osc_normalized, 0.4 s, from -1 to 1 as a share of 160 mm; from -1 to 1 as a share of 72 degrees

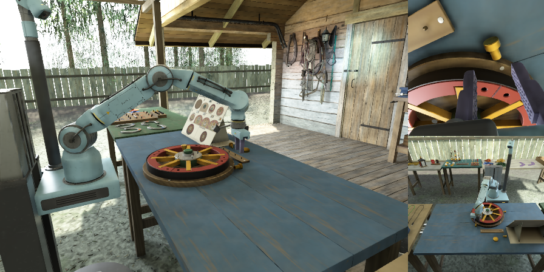R 668 -232 91, -1 0 -100, -19 -98 0, 39. Base. Camera 99 -1087 413, 42 87 -25, 90 -44 -3

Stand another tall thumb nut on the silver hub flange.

[0.023, -0.024, -0.043, 0.000, 0.000, 0.000, -0.07, 0.000, 0.000, 0.000]
